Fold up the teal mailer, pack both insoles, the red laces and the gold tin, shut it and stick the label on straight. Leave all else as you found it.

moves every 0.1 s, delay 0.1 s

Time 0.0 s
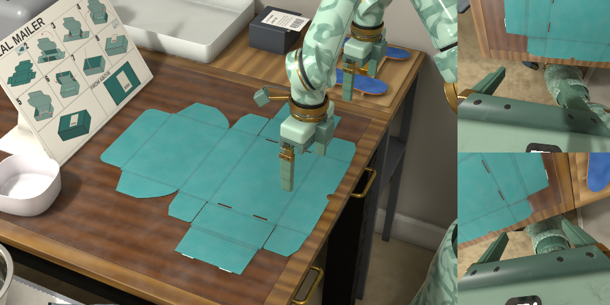C539 R574733605501600500557500582110e613666665 L537719518500600500557500582110e572623565

hold
B502501506
B505502520
B510504538
R499500499 B514506552
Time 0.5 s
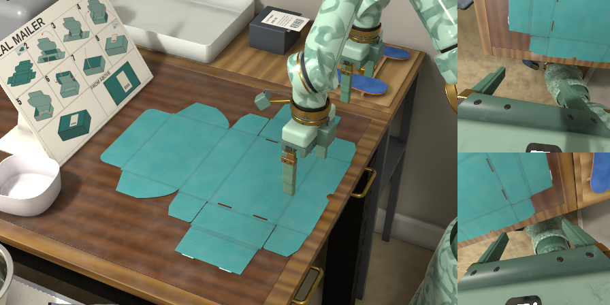C539 R572732602500600500554500584110e609666664 L537719513500600500554500584110e571623563

L499500499 B517508561
B517508561
B515506555
B511504541
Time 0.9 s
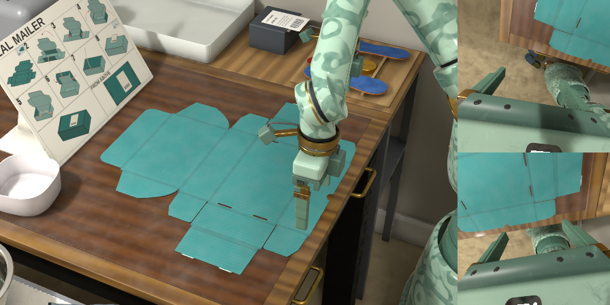C539 R557733584501600500537499593110e581666651 L540719490501600501537499593110e564623544

L502499501 B506502522
hold
hold
hold
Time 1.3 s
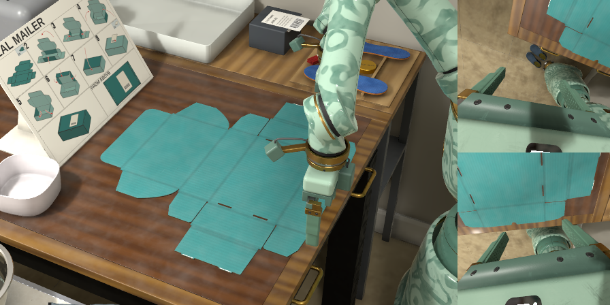C539 R555733580501600500533500594110e576666648 L541719486500600500533499594110e563623541

hold
hold
hold
hold
R501500499499501500500
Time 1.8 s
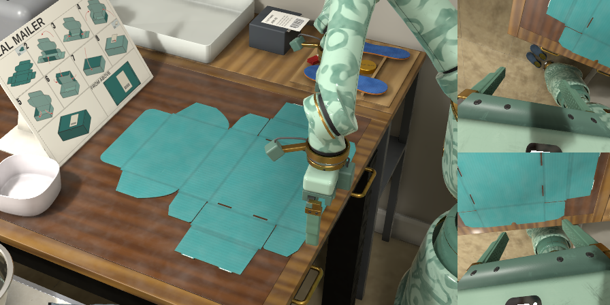C539 R555733581501600500533500594110e576666648 L541719486500600500533499594110e563623541

R503500496498503499500
R506499493496505497500e500499500
R510499490494507495500e501498502
R512499487493510494500e501499502
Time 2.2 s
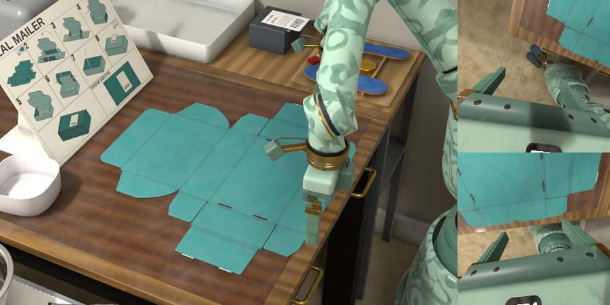C539 R556733579503600496538502592110e576666648 L541719486500600500533499594110e563623541

R514498484491513492500e501500503
R517496480489515490500e501501504
R519493477487518487500e501501504
R520490474487522484500e501501504
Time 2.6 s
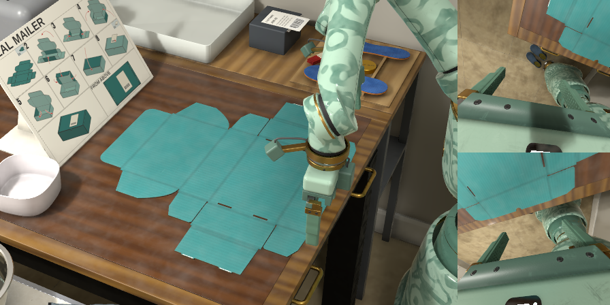C539 R563732571514597481556508582110e577666649 L541719486501600500533499594110e563623541

R520487471486525482500e501501504
R520482469485528479500e502502507
R518477468485531475500e502502507
R515472466486534470500e502502507
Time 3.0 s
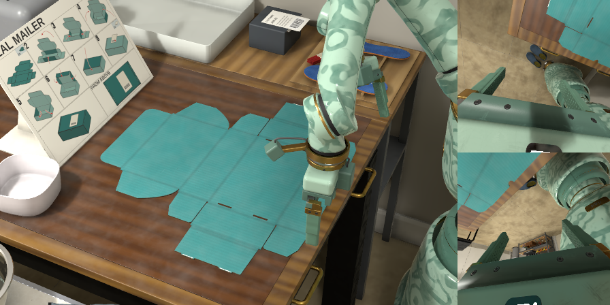C539 R572724557529583452587499549110e577666652 L541719486500600500533499594110e563623541

R510467466486537466500e502503507
R504463468486539462500e503503509
R497461471487540458500e503503509
R488460474488541453500e503503509
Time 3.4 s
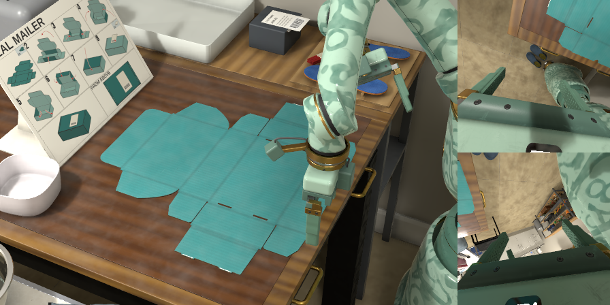C539 R574712545531559426592461508110e578666654 L541719486500600500533499594110e563623541

R479461478488541449500e503503509
R470464485488542446500
R462470492489542444500
R455476500488542443500
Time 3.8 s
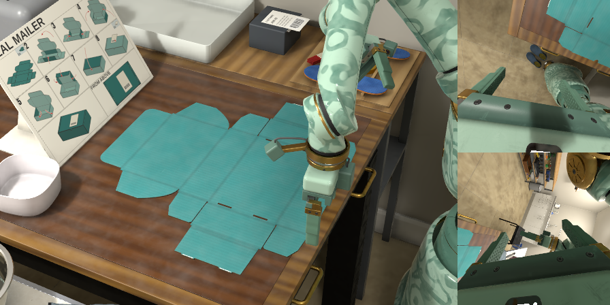C539 R565697537512529405534409476110e579666656 L541719486500600500533499594110e563623541

R449482507486542444500
R447490515486542445500
R447500523486542446500
R452510531486541447500
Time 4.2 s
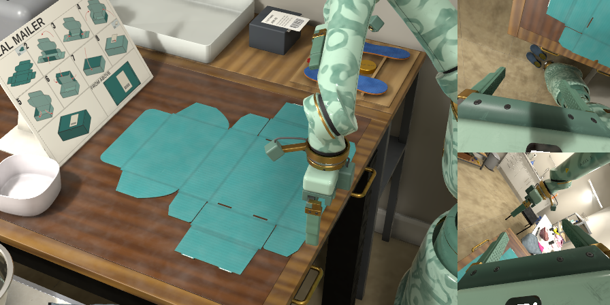C539 R544691540472519406447415499110e580668660 L541719486500600500533499594110e563623541

R460521536487541448500
R470530540489541449500
R481536543490540451500
R493539544492539454500
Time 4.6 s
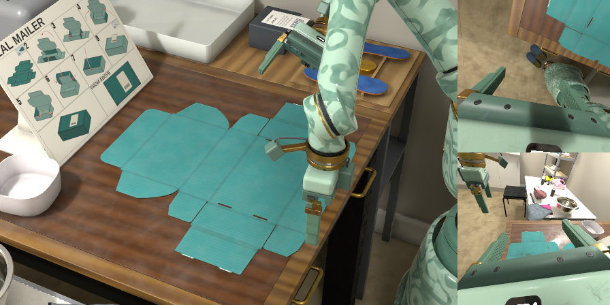C539 R528700555443539428418474551110e581669663 L541719486500600500533499594110e563623541

R503540544494538457500e503502506
R513539542497536460500e502503504
R521536540499534462500e502502504
R527532538501532465500e502500504
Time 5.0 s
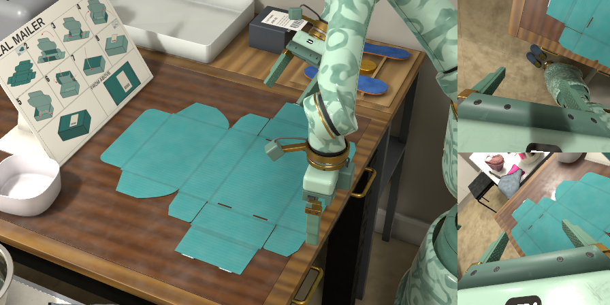C539 R530717573444570455455520587110e583670666 L541719486500600500533499594110e563623541

R531527535503529469500e502500504
R534522532504526472500e502500503
R534517529505523475500e502500502
R533513526506521477500e502500503
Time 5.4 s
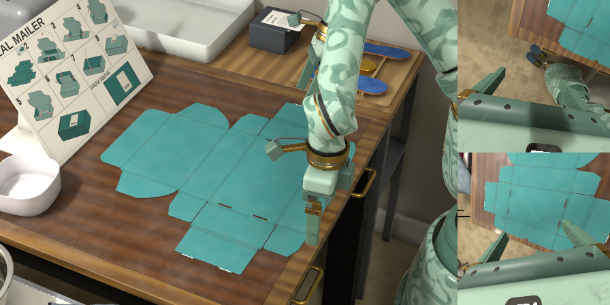C539 R543727587466591477504526597110e584671668 L541719486500600500533499594110e563623541

R531509523507518480500e501500501
R528506520507515483500e501500502
R525503517507512486500e500500500
R521501514506510488500e500501501
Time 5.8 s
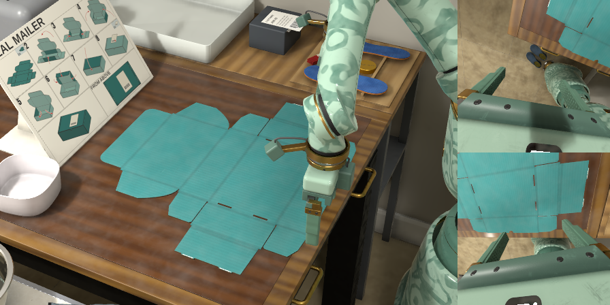C539 R555731597487599492533512594110e585671669 L541719486500600500533499594110e563623541

R517500511505508491500e501499502
R513500508504506493500e500500500
R509499506503503495500
R505499503
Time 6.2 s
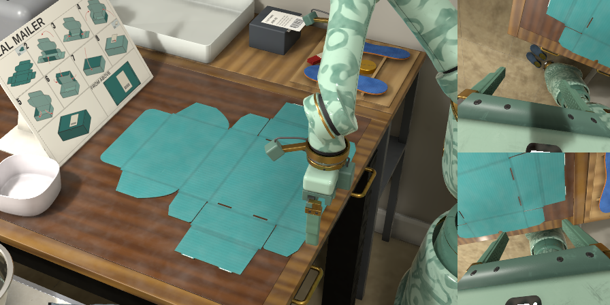C539 R561731601499600499544501590110e585672670 L541719486500600500533500594110e563623541

R502499502500501499500
hold
hold
hold
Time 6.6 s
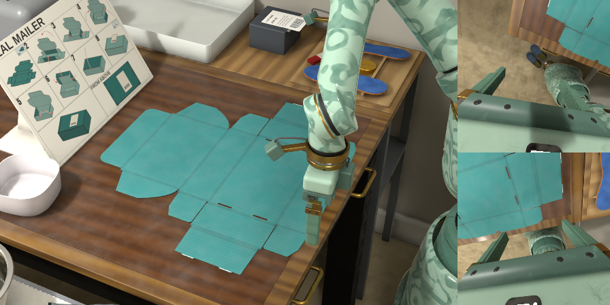C539 R562731602500600500545500589110e585671670 L541719486500600500533500594110e563623541

L500499498
L498498493498501499500
L494495482496503497500e488511500
L490492470493505494500e479521502
L487488460490507492500e473530501
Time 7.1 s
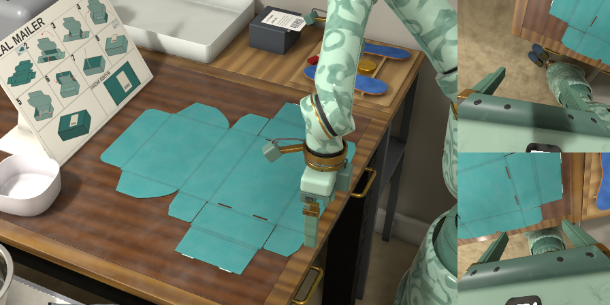C539 R562731602500600500545500589110e585671670 L540718483502600498535501594110e561625541

L485481453487509489500e470537501
L485474449484511485500e468544499
L484468449481512481500e468552499
L483463455479512478500e471557498
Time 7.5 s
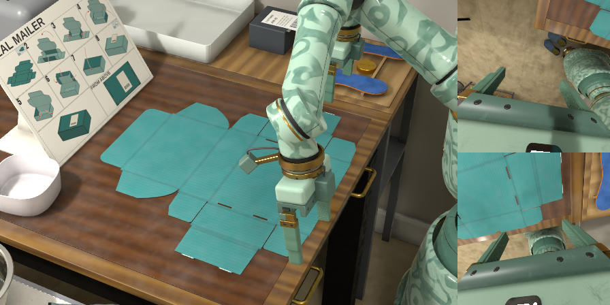C539 R562731602500600500545500590110e585671670 L534711464517597480547510588110e549639540

L481460465478511475500e476558497
L478460476477510474500e482557497
L477465487478509475500e486555495
L477472496481508477500e491549495
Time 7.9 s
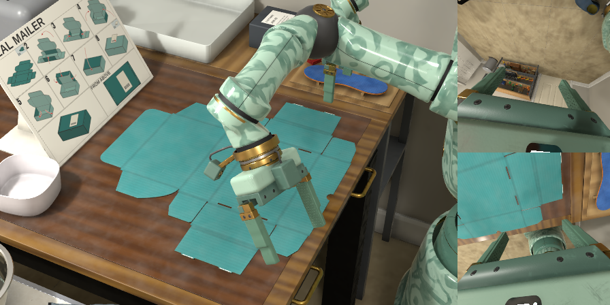C539 R562731602500600500545500589110e585671670 L526695449542576450565514575110e539662538

L480480502484506481500e495540495
L484487504488505486500e498529497
L490493503492503491500e499518498
L497497501e500508499
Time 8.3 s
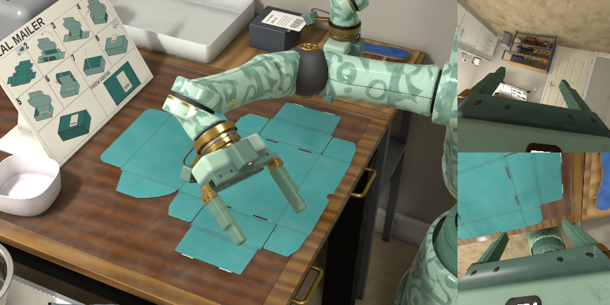C539 R562731602500600500545500589110e585671670 L518686448554549431575510566110e536678537

hold
L501499500
hold
hold
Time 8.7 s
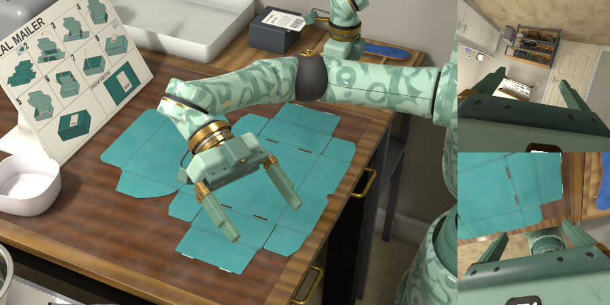C539 R562731602500600500545500589110e585671670 L517685449555545429576510565110e536680536

L502500498499500499500
L504499494498500498500
L506498488495500496500
L509496481492500494500
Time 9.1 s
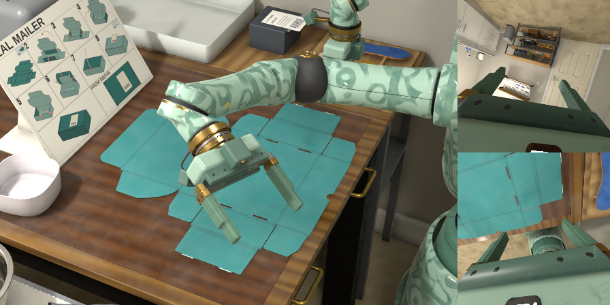C539 R562731602500600500545500589110e585671670 L517686448555543429576509564110e536681536

L513495476489500491500e499525489
L515491472487501488500e500532485
L516486469484501486500e502537481
L516480468481502483500e504541478
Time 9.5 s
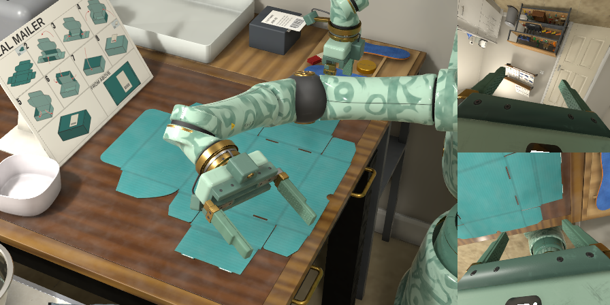C539 R562731602500600500545500590110e585671670 L522683438559525424577509563110e536690531

L515473469478503481500e508545475
L511466473476504478500e513547471
L506460480474505475500e518548467
L498457489473506472500e523549464
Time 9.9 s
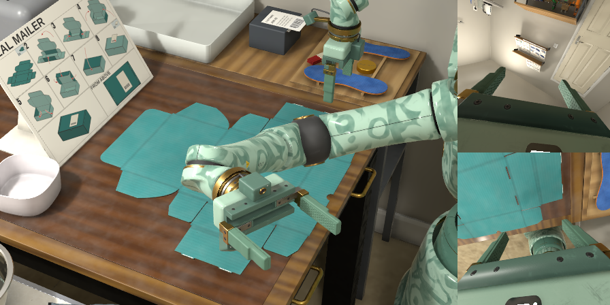C539 R562731602500600500545500590110e585671670 L528673425558486420581505558110e539708521

L487455500471507470500e529548461
L476456513470509467500e534545458
L466462526470510465500e539540456
L456473538470510463500e543535454
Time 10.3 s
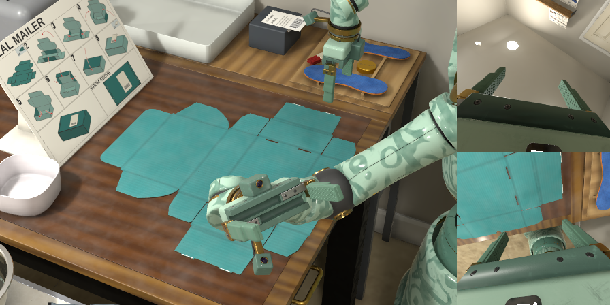C539 R562731602500600500545500589110e585671670 L524655424533435431586490550110e550727505

L447488550470511462500e546528453
L442506559470511460500e548521453
L442524565471512460500e548513454
L446543568471512459500e547506455
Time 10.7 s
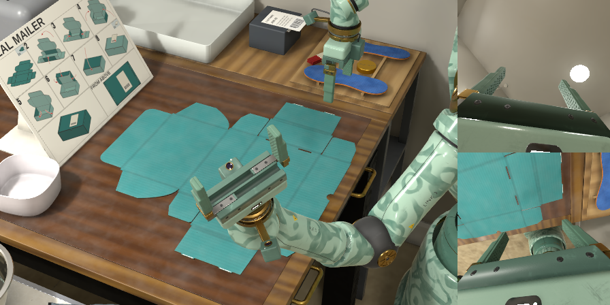C539 R562731602500600500545500589110e585671670 L503648443480409463580464547110e568738488

L452560568472511460500e545499457
L462575565474510461500e542493459
L474584561475510463500e538489462
L486589554477510465500e533486465
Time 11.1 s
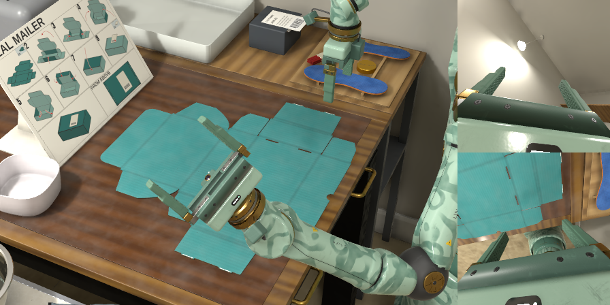C539 R562731602500600499545500589110e585671670 L480675473425434506557440556110e590739468

L496589545479509467500
L506585537481508470500
L513577529483507475500
L516566522486507479500
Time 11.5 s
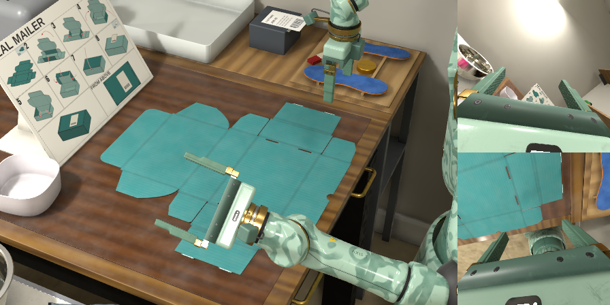C539 R562731602500600500545500589110e585671670 L478706490407473527538436566110e599734460

L516554516489506482500
L515540511492504486500
L511526507494503491500
L506512503
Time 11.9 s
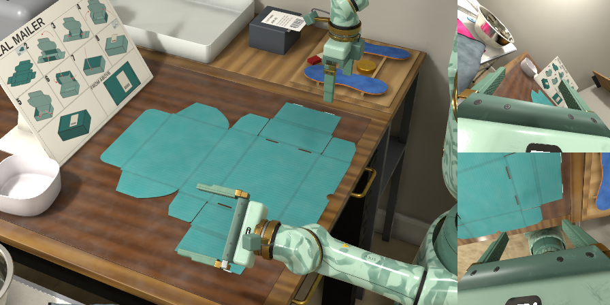C539 R562731602500600500545500589110e585671670 L484730497407503536527438574110e604729454

L502504501
L501500500500500499500
hold
L500499500
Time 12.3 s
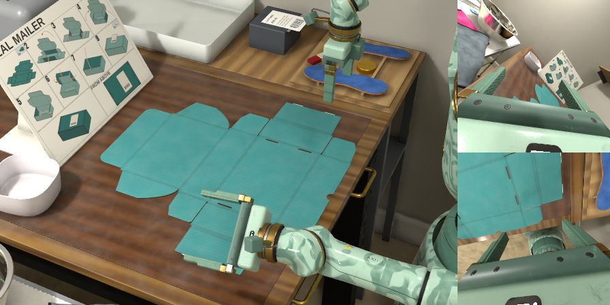C539 R562731602500600500545500589110e585671670 L486734498407507537525439575110e605728453

L500499501
L499499504
L498500509501501498500
L497501517502503496500
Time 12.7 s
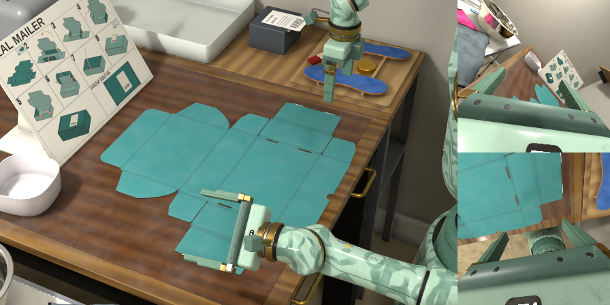C539 R562731602500600500545500590110e585671670 L486733499407508537525439575110e605728454

L496501524503504494500
L495501532503506493500
L496500539502507491500e476498505
L498501544501509489500e473497506
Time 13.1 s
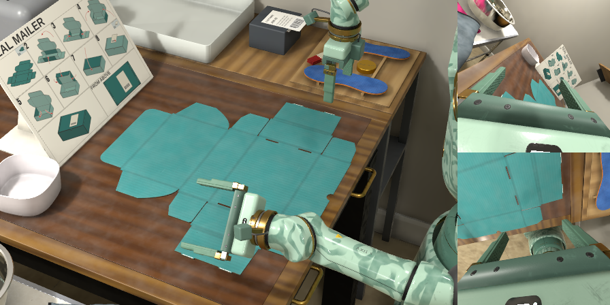C539 R562731602500600500545500590110e585671670 L483734509411513543525434571110e598729455

L501500548500511488500e470495507
L505500551499512487500e467492506
L510499552497514486500e465488506
L516500550494515485500e464484506
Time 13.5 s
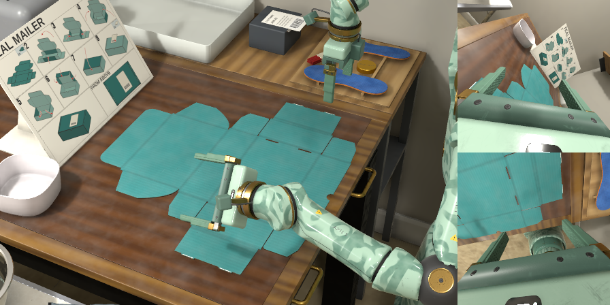C539 R562731602500600500545500589110e585671670 L483734528421527555523430567110e586728458

L521500546491516485500e464479506
L525501539488516485500e465476506
L528502530485516485500e467473505
L531503520482516486500e469471504
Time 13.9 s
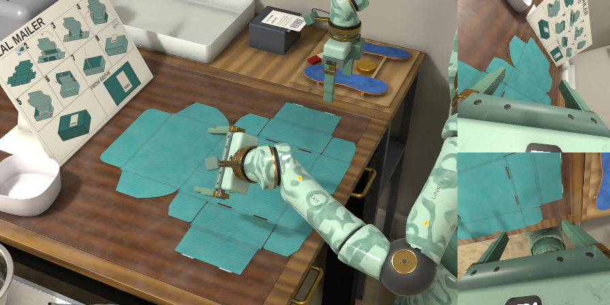C539 R562731602500600500545500590110e585671670 L490735548442548565523433570110e572721461

L532503510480515487500e473469503
L531503499479514487500e476468502
L530501489478513488500e480467501
L528500481478511490500e485468500
